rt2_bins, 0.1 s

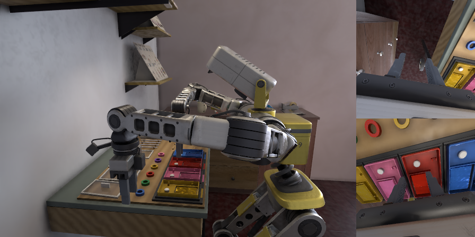R 369 -49 84, 0 8 -100, -8 -99 -8, 46. L 473 369 138, -1 0 -100, -7 -100 0, 46. Base. Camera 296 911 479, 8 -97 -24, -100 -8 -2

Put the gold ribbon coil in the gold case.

0 146 128 127 126 128 130 149 128 128 128 128 128 128 149 128 128 128
